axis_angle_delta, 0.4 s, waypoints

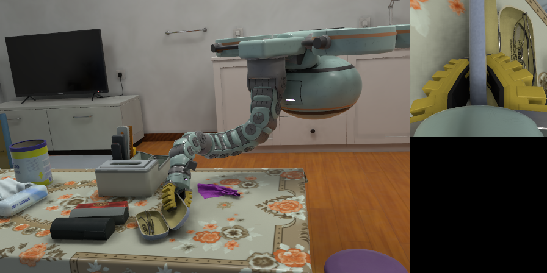R 715 133 32, 51 59 -63, 82 -10 56, 6. Camera 1171 1062 487, -51 -83 -24, -84 54 -7

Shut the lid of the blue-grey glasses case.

position: 0.2 0.7 1.3; rotation: 0.30 0.89 -0.35 16.2; gripper: 0.0
